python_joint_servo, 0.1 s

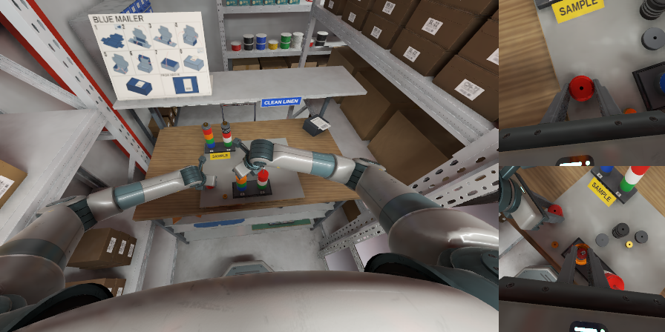R joints 50 26 -72 118 -141 86 43, 542 -4 175, 33 26 -91, 62 -79 0, 20. L joints 44 38 -79 105 -152 68 63, 587 164 35, 42 -7 -91, -17 -99 0, 49. Torso joints 923. Base. Head -5 54. Camera 128 -6 799, 58 -5 -81, -9 -100 0
right.servo_j([0.866, 0.446, -1.264, 2.057, -2.457, 1.495, 0.743])
right.gripper.move(0.020)
left.servo_j([0.762, 0.656, -1.387, 1.826, -2.660, 1.192, 1.101])
left.gripper.move(0.049)
torso.move(0.923)
base.move(0.000, 0.000, 0.000)
head.move(-0.087, 0.942)

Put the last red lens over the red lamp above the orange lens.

right.servo_j([0.864, 0.447, -1.265, 2.054, -2.458, 1.492, 0.742])
right.gripper.move(0.060)
left.servo_j([0.763, 0.656, -1.387, 1.826, -2.659, 1.192, 1.101])
left.gripper.move(0.044)
